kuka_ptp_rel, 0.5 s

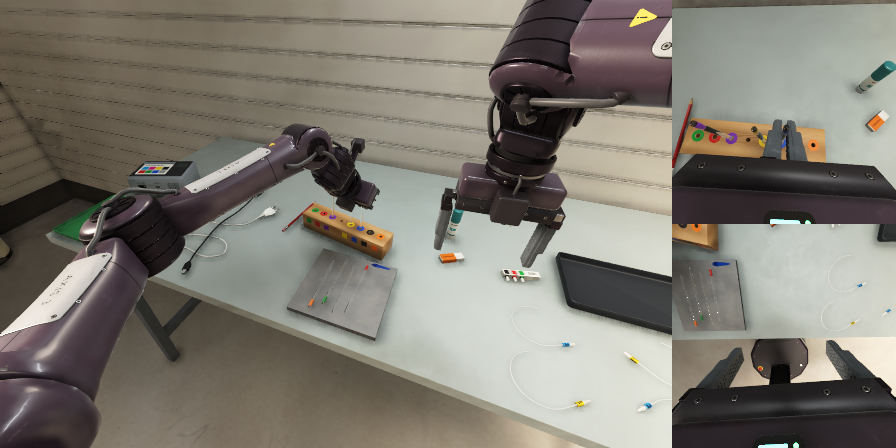R joints 140 13 -124 86 -75 49 155, 506 -80 1055, 0 0 -100, 0 -100 0, 110. L joints 82 31 -73 68 -58 -22 98, 750 149 928, 64 -18 -75, -27 -96 0, 5. Torso joints 628. Camera 138 27 1351, 75 24 -62, 30 -95 0

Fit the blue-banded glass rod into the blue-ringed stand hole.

R: PTP_REL {A1 -0.04, A2 -0.05, A3 -0.04, A4 -0.09, A5 0.00, A6 0.03, A7 -0.06}
L: PTP_REL {A1 -1.47, A2 0.17, A3 -0.37, A4 0.14, A5 1.75, A6 -0.30, A7 -0.71}
L: GRIP(6.0)
